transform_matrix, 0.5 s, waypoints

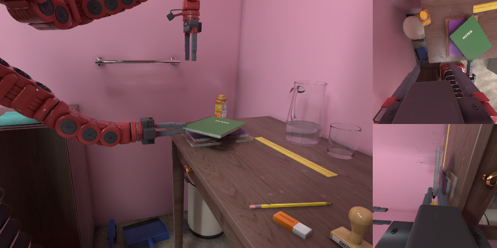R 558 69 60, 100 4 -1, -1 0 -100, 13. L 653 286 288, 0 0 -100, 0 -100 0, 80. Camera 358 -667 297, 27 92 -28, 96 -28 0
right matrix: 0.036 -0.014 0.999 0.558 -0.999 -0.002 0.036 0.069 0.002 -1.000 -0.014 0.060; gripper: 0.013
left matrix: 1.000 0.001 -0.002 0.653 0.001 -1.000 -0.002 0.286 -0.002 0.001 -1.000 0.288; gripper: 0.080

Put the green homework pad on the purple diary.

right matrix: 0.014 0.004 1.000 0.566 -1.000 -0.005 0.014 0.115 0.005 -1.000 0.004 0.042; gripper: 0.000
left matrix: 1.000 0.001 -0.001 0.653 0.001 -1.000 0.000 0.286 -0.001 0.000 -1.000 0.289
